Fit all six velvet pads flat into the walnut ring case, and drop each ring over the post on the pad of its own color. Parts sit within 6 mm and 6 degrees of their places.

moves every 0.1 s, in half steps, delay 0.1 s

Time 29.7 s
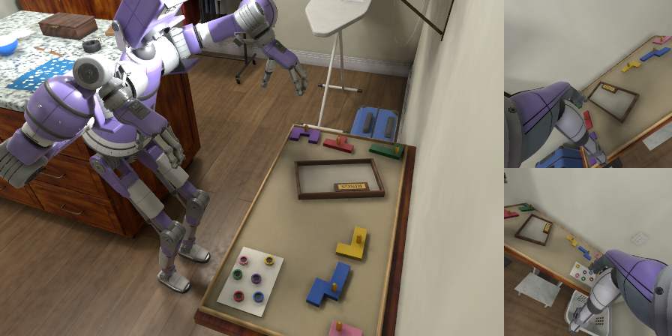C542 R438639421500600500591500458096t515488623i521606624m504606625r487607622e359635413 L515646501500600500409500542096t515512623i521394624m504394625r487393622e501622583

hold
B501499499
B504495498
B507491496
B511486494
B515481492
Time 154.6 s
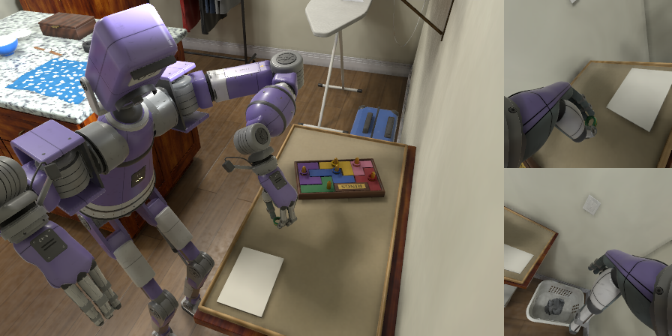C542 R425639333500600500580500441096t515488623i521606624m504606625r487607622e346635341 L514690417500600500433500574018t515470624i524438625m506437625r490458556e516634510

L580500581
L580500581
L580500581
L578500582
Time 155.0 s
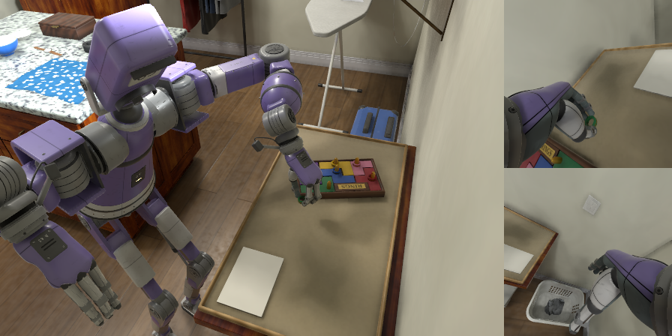C542 R425639333500600500580500441096t515488623i521606624m504606625r487607622e346635341 L529690433500600500433500574018t515470624i524438625m506437625r490458556e507638529

L577500581
L567504570
L552510553
L531516532
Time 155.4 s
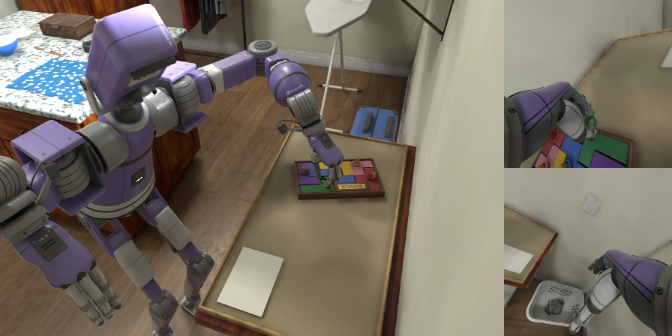C542 R425639333500600500580500441096t515488623i521606624m504606625r487607622e346635341 L545690450499600499433500574018t515470624i524438625m506437625r490458556e500639538

L514518515t502491498m500504498r500499500
L505512506
hold
hold
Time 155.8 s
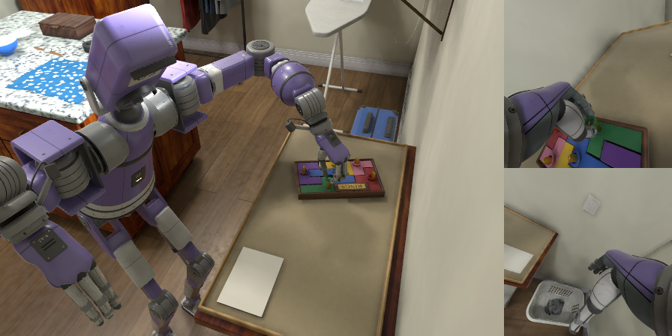C542 R425639333500600500580500441096t515488623i521606624m504606625r487607622e346635341 L548693453500600500433500574018t516471624i524438625m506438624r490457556e500640539

hold
hold
L500504500
L500512500
L501520502
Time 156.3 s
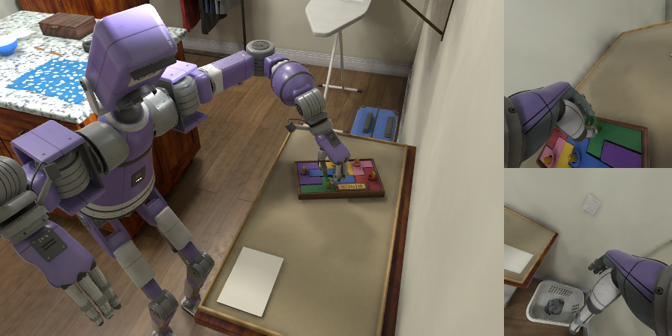C542 R425639333500600500580500441096t515488623i521606624m504606625r487607622e346635341 L548694453500600500433500574018t516471624i524438625m506438624r490457556e500640539

L501524502
L500526500
L497524499
L500516500
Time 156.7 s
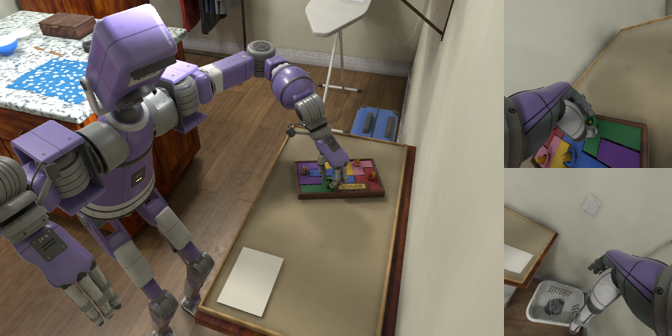C542 R425639333500600500580500441096t515488623i521606624m504606625r487607622e346635341 L548699453500600500433500574018t516471624i524438625m506438624r490457556e500641539

L500508500
hold
hold
L500500500
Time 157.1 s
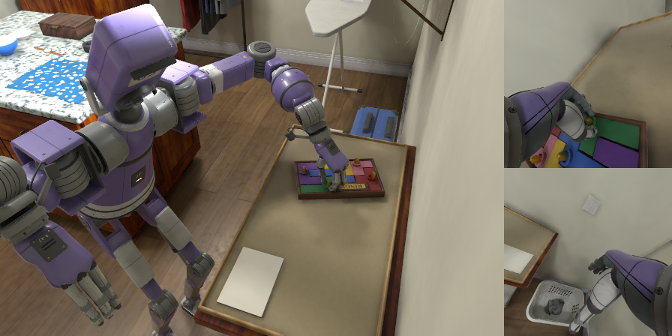C542 R425639333500600500580500441096t515488623i521606624m504606625r487607622e346635341 L548701453500600500433500574018t516471624i524438625m506438624r490457556e500641538

hold
Lt500493498i499504499m500502499
L500502500t500498500i500501500m500501500
Lt500501500i500499500m500499500
Lt500501500i500499500m500499500
Lt500502500i500498500m500498500
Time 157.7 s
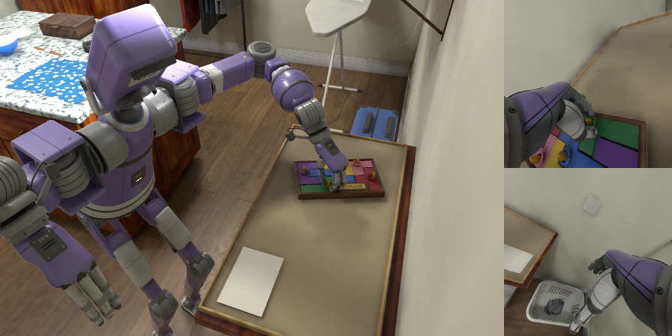C542 R425639333500600500580500441096t515488623i521606624m504606625r487607622e346635341 L548701453500600500433500574021t515473624i524436626m506436625r490457556e500641538

Lt500502500i500497500m500497500
L500496500t500505500i500493500m500494500r500501501
L500480500t500510500i500488500m500489501r500501505
L500458500r500503507
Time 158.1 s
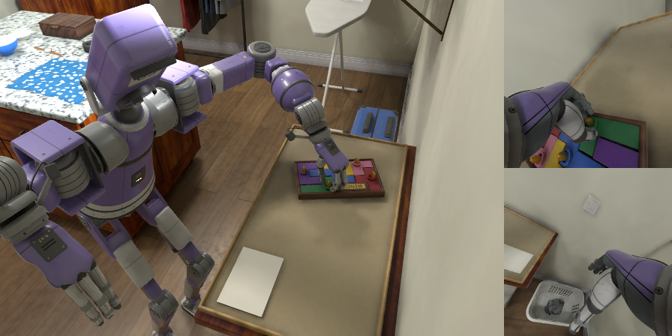C542 R425639333500600500580500441096t515488623i521606624m504606625r487607622e346635341 L548698453500600500433500574037t515479625i524427626m506428625r490458559e500641539

L500434500r500502507
L500416500m500497500r500501505
L496404502r500500503
L490398503
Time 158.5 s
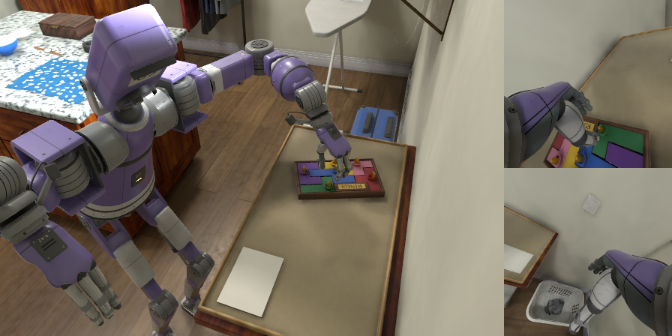C542 R425639333500600500580500441096t515488623i521606624m504606625r487607622e346635341 L547682453500600500433500574045t515483624i524423626m506423625r490460565e499639539

L478396506
L467410509
L454444516
L446478517
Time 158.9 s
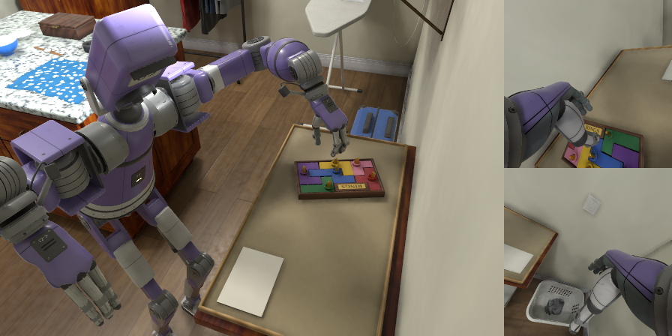C542 R425639333500600500580500441096t515488623i521606624m504606625r487607622e346635341 L540664455500600500433500574045t515483624i524423626m506423625r490460566e498636541

L454496516
L471500509
L488500503
L497500499
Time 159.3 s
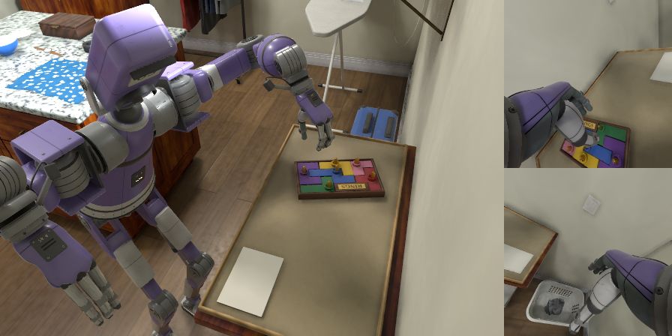C542 R425639333500600500580500441096t515488623i521606624m504606625r487607622e346635341 L533663458500600500433500574045t515483624i524423626m506423625r490460566e495637544

hold
hold
hold
hold
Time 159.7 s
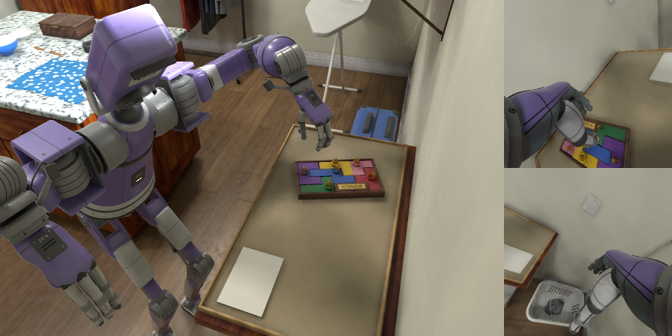C542 R425639333500600500580500441096t515488623i521606624m504606625r487607622e346635341 L533663458500600500433500574045t515483624i524423626m506423625r490460566e495637544

hold
hold
hold
hold
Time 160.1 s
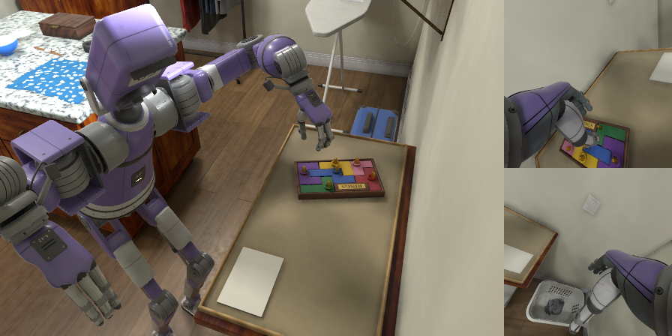C542 R425639333500600500580500441096t515488623i521606624m504606625r487607622e346635341 L533663458500600500433500574045t515483624i524423626m506423625r490460566e495637544

done
